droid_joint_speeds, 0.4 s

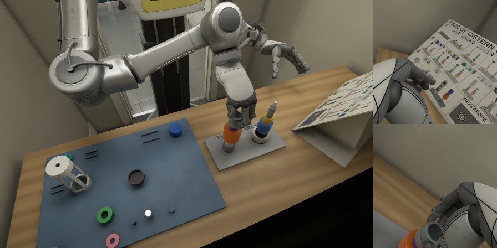R joints 61 25 -71 119 28 -102 94, 559 42 187, 0 1 -100, 100 1 0, 31, tips 15 27 134, 26 73 136, 7 75 135, -11 47 60. L joints -32 18 -20 132 -54 -60 141, 399 362 133, 89 -6 -46, -7 -100 0, 104, tips 9 10 133, 25 -112 135, 6 -113 135, -11 -113 131. Torso joints 784. Base. Camera 845 -191 600, -59 18 -79, 33 94 -3

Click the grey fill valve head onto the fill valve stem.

[0.00, 0.00, 0.00, 0.00, 0.00, 0.00, 0.00, 0.49, -0.006, -0.031, -0.001, -0.002, 0.033, 0.000, 0.000, 0.033, 0.000, 0.000, -0.008, 0.017, 0.00, 0.00, 0.00, 0.00, 0.00, 0.00, 0.00, 0.00, 0.000, 0.000, 0.000, 0.000, 0.000, 0.000, 0.000, 0.000, 0.000, 0.000, 0.000, 0.000, 0.000, 0.000, 0.000, 0.000]
